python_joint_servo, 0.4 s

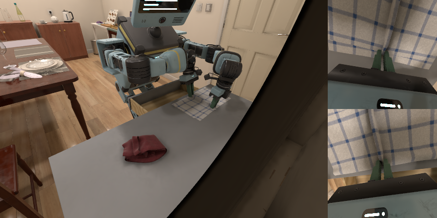R joints 132 12 -91 111 79 -90 95, 461 20 816, 29 2 -96, 7 -100 0, 9. L joints 126 4 -83 54 94 -101 -126, 609 26 815, -16 -1 -99, -5 100 -1, 8. Torso joints 253. Base. Camera 930 -599 1253, -61 54 -58, 65 76 2
right.servo_j([2.305, 0.208, -1.590, 1.936, 1.375, -1.566, 1.663])
right.gripper.move(0.009)
left.servo_j([2.203, 0.063, -1.453, 0.936, 1.637, -1.760, -2.202])
left.gripper.move(0.008)
torso.move(0.253)
base.move(0.000, 0.000, 0.000)

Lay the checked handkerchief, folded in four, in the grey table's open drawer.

right.servo_j([2.310, 0.204, -1.588, 1.933, 1.382, -1.574, 1.660])
right.gripper.move(0.008)
left.servo_j([2.207, 0.063, -1.450, 0.934, 1.636, -1.763, -2.199])
left.gripper.move(0.004)
